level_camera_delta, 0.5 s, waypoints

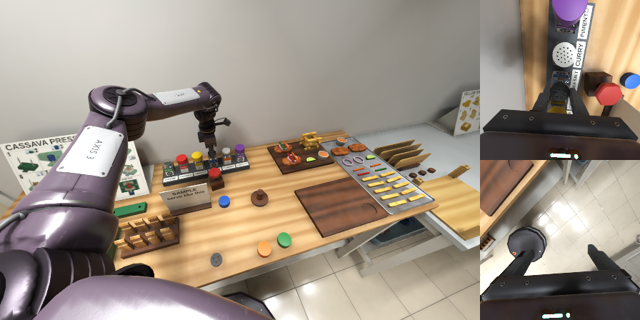R 580 352 33, 0 100 0, 94 0 -34, 110. L -137 507 572, 0 100 1, 27 1 -96, 38. Base. Head 20 44. Camera 621, 0 70 71, 100 0 0

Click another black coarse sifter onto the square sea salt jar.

R500501504500500500500 L500503500499500500483 B500500500
